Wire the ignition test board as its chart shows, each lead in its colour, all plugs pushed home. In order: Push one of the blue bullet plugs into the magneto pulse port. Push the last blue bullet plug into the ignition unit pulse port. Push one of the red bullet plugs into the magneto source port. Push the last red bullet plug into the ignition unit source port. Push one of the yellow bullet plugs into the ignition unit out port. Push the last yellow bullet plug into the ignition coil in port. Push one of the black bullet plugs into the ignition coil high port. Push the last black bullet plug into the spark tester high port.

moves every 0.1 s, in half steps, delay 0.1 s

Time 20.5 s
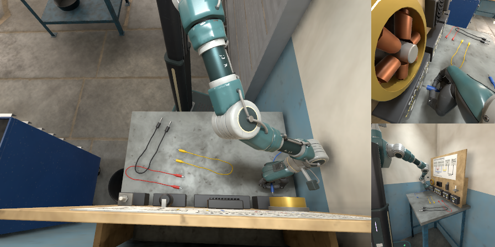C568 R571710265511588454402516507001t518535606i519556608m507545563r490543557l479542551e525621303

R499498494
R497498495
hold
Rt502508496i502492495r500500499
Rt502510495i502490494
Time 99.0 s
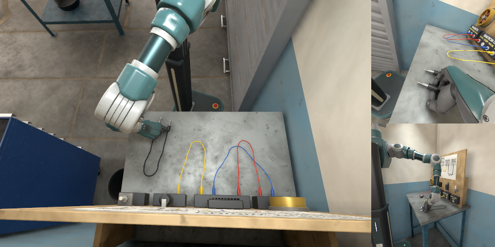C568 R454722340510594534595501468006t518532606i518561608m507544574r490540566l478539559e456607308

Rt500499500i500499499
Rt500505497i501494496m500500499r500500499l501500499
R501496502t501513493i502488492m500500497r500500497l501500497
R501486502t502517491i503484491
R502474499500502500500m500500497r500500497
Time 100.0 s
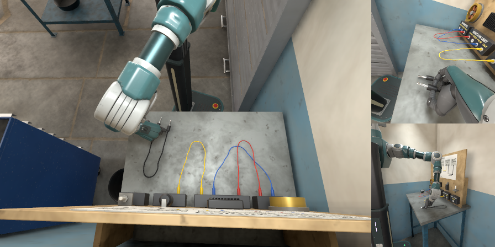C568 R456714334513591538586509449002t518534606i520558607m507544567r490540560l479540554e461599303

R520486450518562508500i502483490m500500497r500501497l500500498
R520484450518566508500
R519484452516566507500m500501498l500501498
R517486458510566506500
R517486461507568505500m500501499r499501499
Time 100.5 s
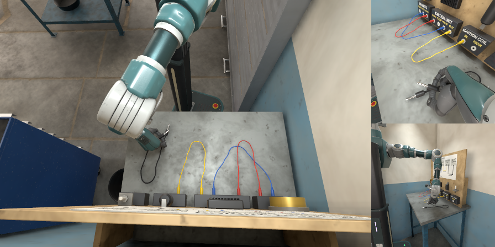C568 R461710320530586540542526413002t518534606i520558607m507544564r490541557l479541552e465592300

R516486463506568506500
R517486465505568509500
R514488469503568510500r500502499
R514490471504568511500
R511492471506568510500
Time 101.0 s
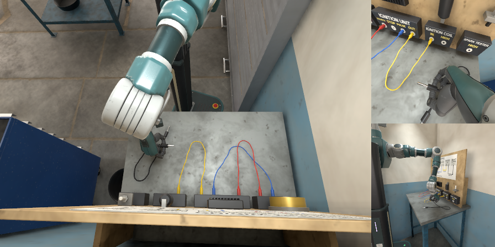C568 R465707310543588520479531407002t518534606i520558607m507545563r490542556l478541551e471586297

R511492471507566508500
R508492470507566505500
R505494469511568503500
R504496468511568496500
R504498468511566491500
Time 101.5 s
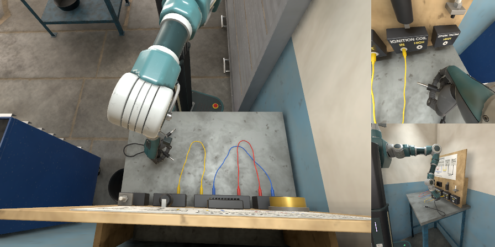C568 R467706300544590498427535441002t518534606i520558607m507545563r490543556l478541551e477578295

R501500465508566486500
R500500463504566484500
R497500467502560483500
R497502467500552484500
R498506469499540487500
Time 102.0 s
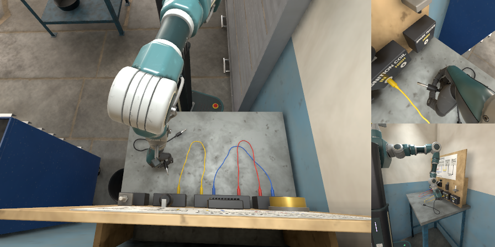C568 R467706289548584474413548492002t518534606i520558607m507545563r490543556l478541551e478575295

R499510470499526489500
R499512475499512494500
R498512480499504498500
R500508491
hold
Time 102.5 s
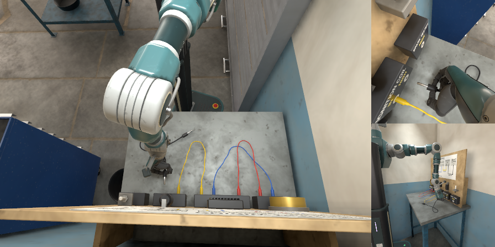C568 R467709282549580465416554507002t518534606i520558607m507545563r490543556l478541551e476577296

R501498502
Rt503517490i502484490
hold
hold
hold
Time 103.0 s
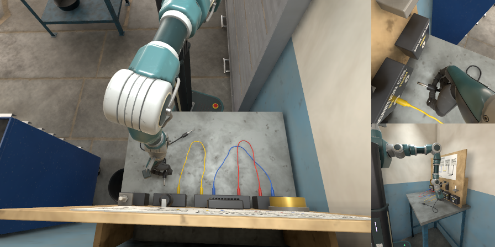C568 R467709282548580465416554507002t518534606i519558607m507545563r490543556l478541551e476577296

R499500503
hold
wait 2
R501500495503502501500
R502500487
R503500482503502501500
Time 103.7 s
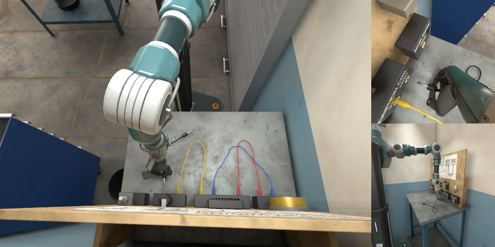C568 R467709280548581466416553508002t518534606i519558607m507545563r490543556l478541551e476577296

R504502479
R502500480502500499500
R502500487
R501498490
R500498493
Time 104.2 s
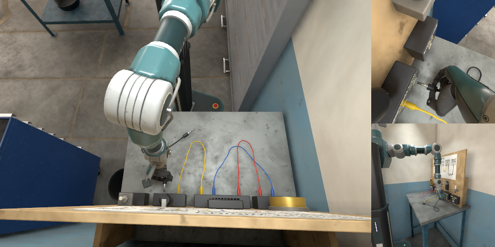C568 R467710275548581467416554509002t518534606i519558607m507545563r490543556l478541551e476577296

R500498493
R500500493
R500500491
R500498491
R500498496
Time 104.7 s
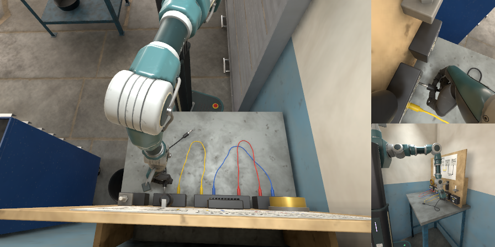C568 R467710273548581467416553509002t518534606i519558607m507545563r490543556l478541551e476577296

hold
hold
R501498490
R501498478
R499498470498502501500
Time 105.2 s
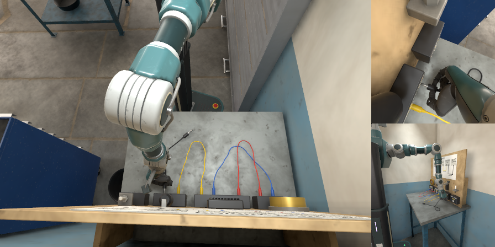C568 R467710271548581467416553509002t518534606i519558607m507545563r490543556l478541551e476577295

R499498466496500500500t504517490
R500498468493500500500
R501498465491500500500
hold
hold
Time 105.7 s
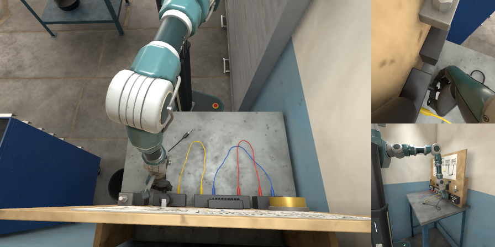C568 R467710266548580464416554508002t517534605i519558607m507545563r490543556l478541551e476579296

hold
R500498493500498500500
R501498502503498501500
R502498503504500500500
R501498506504500500500
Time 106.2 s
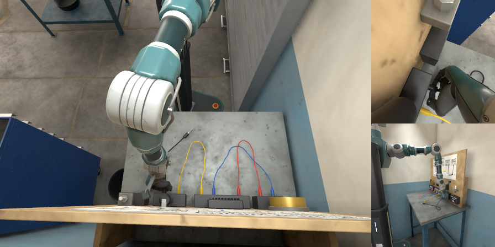C568 R467710267548581465416553509002t518534606i519558607m507545563r490543556l478541551e476578295

hold
hold
R500498504t503513494i502488494
Rt501505498i500495498
Rt499500500i499500500
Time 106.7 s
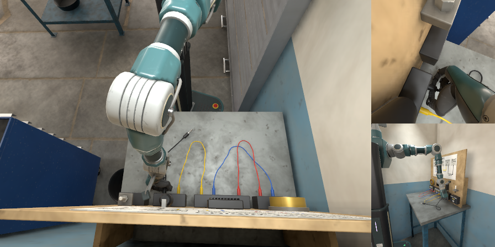C568 R467710268548581467416553510003t521534606i524558609m507545563r490543556l478541551e477578295

Rt498499500i496501499
Rt499497501i499501499
Rt500497500i500501499
Rt500494500i499506499m500500502r500499501l500499501
Rt499494501i498508500m500499505r500499502l501498503
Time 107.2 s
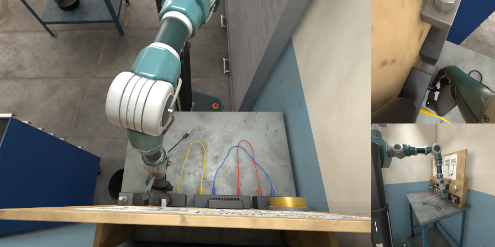C568 R467710267548581467416553509009t519529607i520562607m507545563r490543556l478541551e477578295

R501498502t499497500i498506500m500498507r500498506l501498505
Ri499502500m500499507r500499504
Rt499501499i499500500m499500506r500497504
Ri499499500r500499505l500500502
hold
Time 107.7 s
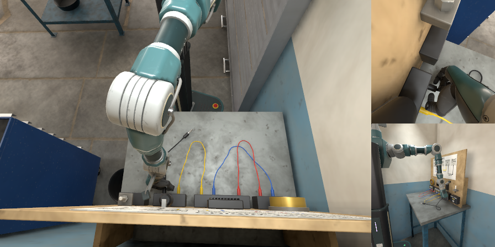C568 R467710267548581466416553509014t517527606i517567608m506543573r490539563l479539556e477578295

Rm500500501l500500502
R500498504l500500502
R496492514r500500501
R492482523
R489472536497492499500
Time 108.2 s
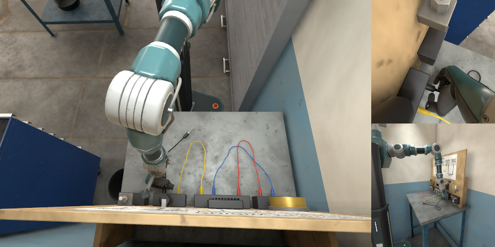C568 R466708269548581466416553510013t517527606i517567608m506543574r490540566l478539559e476576296

R487468546497482499500
R489468545495468499500
R493470541492454498500
R499472542489442497500
R501474546486434496500
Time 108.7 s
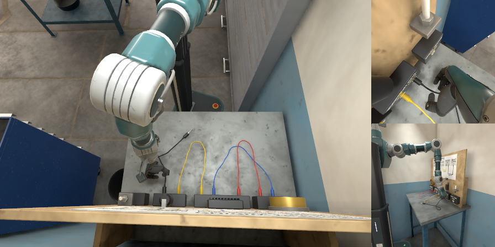C568 R464700281558579480419554477013t517527606i517567608m506543574r490540566l478539559e473569298

R505476550486432496500
R507478553487432498500
R511482556484432500500
R516486560480432502500
R520494560477434504500
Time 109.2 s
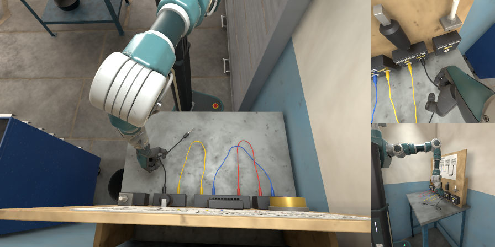C568 R467694296563577510452548427013t517527606i517567608m506543574r490540566l478539559e473571297

R521502562475436505500
R526512561472436504500
R529520559471436505500
R530526557472436507500
R530532552472436507500
